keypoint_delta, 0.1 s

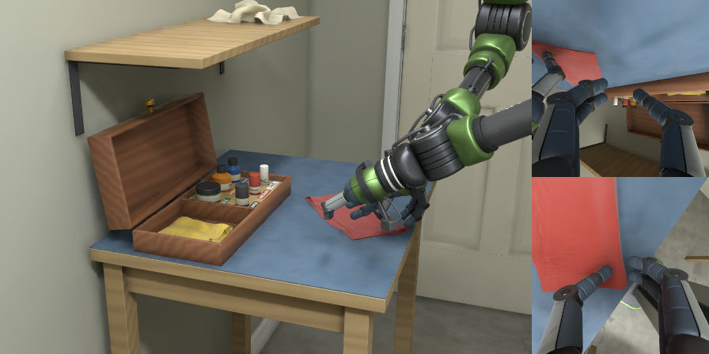R 270 538 1266, 0 92 40, 93 -15 34, 21, tips 0 -20 145, 12 19 146, -12 18 147. L 141 473 1155, -34 67 66, -89 0 -45, 35, tips 0 27 145, 12 -25 147, -12 -25 147. Base. Camera 559, 0 33 94, 100 0 0

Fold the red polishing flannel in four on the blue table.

R497502499509497504494499499t500505500i500496500m500495500 L500500500496500498504500502t500499500i500500500m500500500
